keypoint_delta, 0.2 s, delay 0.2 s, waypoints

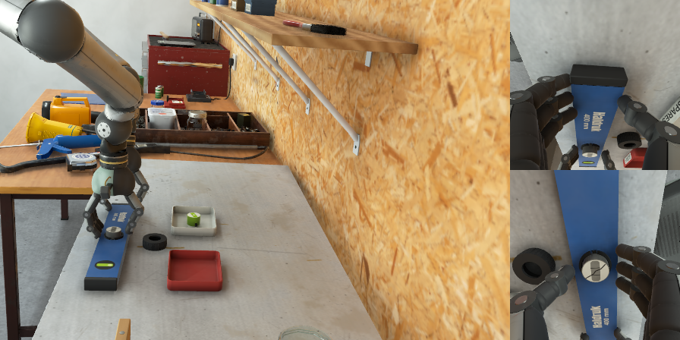R -274 535 1177, 0 100 1, -99 1 -10, 50, tips 0 -34 145, 23 33 146, 0 34 147, -23 33 146. L -295 547 1348, 5 96 -28, 99 -2 11, 53, tips 0 37 145, 23 -35 147, 0 -34 146, -23 -29 146. Base. Camera 1320, 2 30 95, 100 -8 0

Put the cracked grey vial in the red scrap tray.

R501500499492501501504501502t500503500i500498500m500498500r500498500 L502503498482502500510499503t500483497i500511498m500511498r500509497 B500500500
